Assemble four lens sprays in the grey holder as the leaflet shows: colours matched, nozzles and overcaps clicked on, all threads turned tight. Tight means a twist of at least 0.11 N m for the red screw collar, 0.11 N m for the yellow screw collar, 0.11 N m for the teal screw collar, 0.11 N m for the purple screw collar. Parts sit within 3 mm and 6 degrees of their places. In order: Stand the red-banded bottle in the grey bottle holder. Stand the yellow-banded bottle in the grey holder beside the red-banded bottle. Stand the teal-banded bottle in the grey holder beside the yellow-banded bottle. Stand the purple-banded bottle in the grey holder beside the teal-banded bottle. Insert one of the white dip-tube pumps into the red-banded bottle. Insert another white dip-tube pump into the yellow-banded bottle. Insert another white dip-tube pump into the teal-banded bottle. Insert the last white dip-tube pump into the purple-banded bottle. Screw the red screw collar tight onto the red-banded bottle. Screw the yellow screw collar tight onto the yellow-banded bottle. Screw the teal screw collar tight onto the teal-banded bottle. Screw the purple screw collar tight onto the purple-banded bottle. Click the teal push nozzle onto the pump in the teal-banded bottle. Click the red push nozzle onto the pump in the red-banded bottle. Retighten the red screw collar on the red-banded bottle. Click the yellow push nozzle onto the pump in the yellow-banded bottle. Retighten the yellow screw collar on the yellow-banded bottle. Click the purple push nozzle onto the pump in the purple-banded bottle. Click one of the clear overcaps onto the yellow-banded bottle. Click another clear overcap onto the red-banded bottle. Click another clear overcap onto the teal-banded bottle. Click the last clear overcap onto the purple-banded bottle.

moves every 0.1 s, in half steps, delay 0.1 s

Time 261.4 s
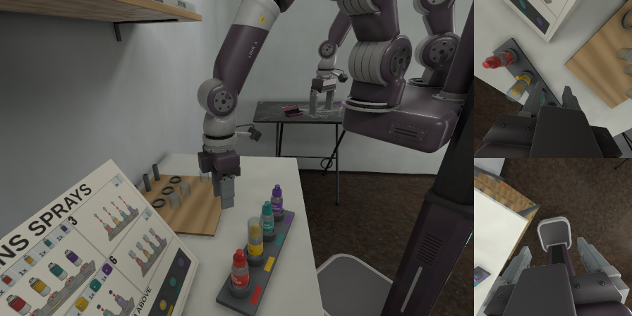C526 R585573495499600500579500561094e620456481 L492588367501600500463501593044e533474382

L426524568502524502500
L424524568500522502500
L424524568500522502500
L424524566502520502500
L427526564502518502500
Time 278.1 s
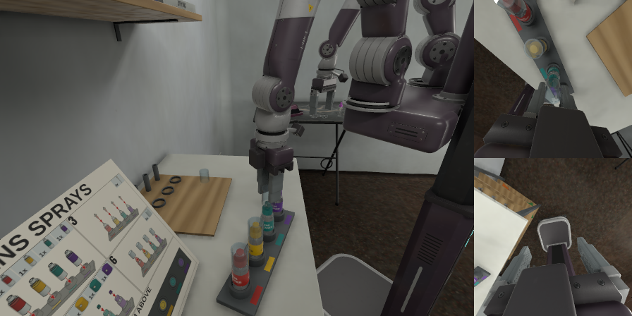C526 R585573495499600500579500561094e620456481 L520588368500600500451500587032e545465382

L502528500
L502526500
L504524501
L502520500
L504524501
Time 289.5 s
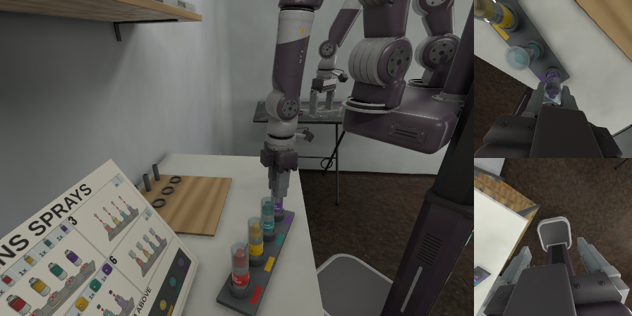C526 R585573495499600500579500561094e620456481 L528596386501600500469500595043e543471391

L502498500
L504494501
L506474501
L511450504
L530436511
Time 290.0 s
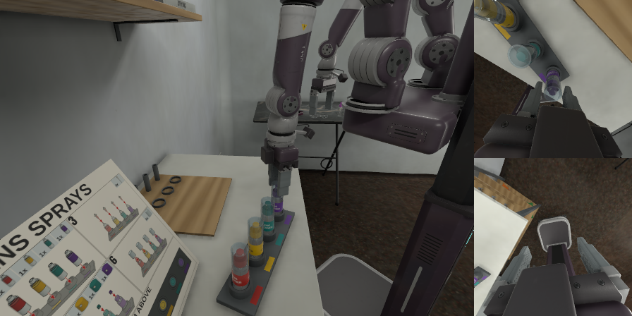C526 R585573495499600500579500561094e620456481 L529592387501600500469500595043e545469392

L550436515
Re500500500 L554450516e546452514
L546466514e529464508
Re498498502 L525482507e514480503
L509494504
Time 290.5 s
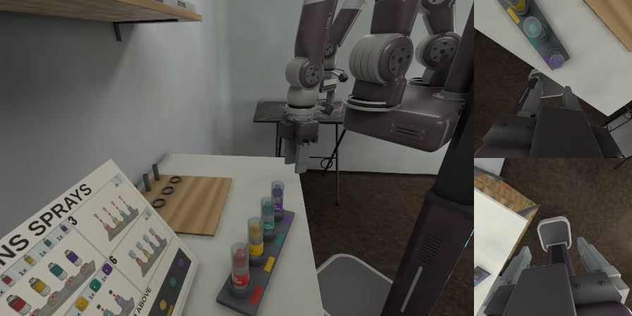C526 R585573495499600500579500561094e619456481 L540579390500600500469500595043e558455396

hold
hold
hold
hold
hold
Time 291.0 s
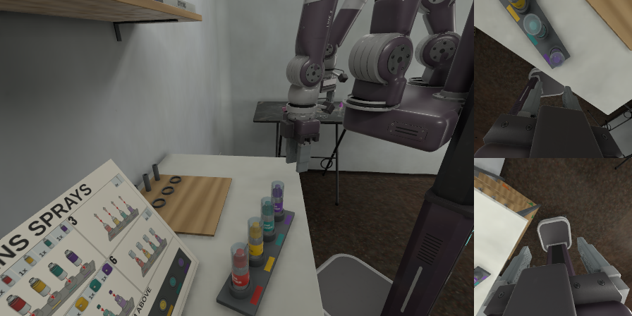C526 R585573495499600500579500561094e619456481 L540579390501600500469500595043e558455396

hold
hold
hold
hold
hold
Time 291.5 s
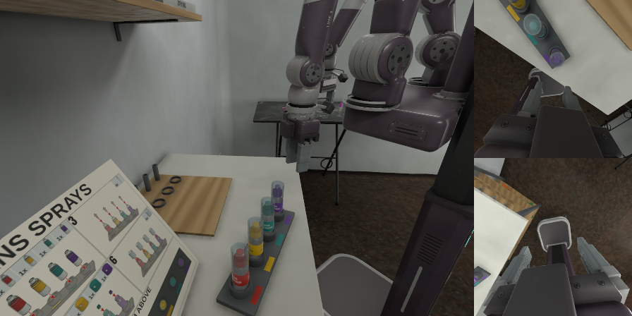C526 R585573495499600500579500561094e619456481 L540579390501600500469500595043e558455396

done
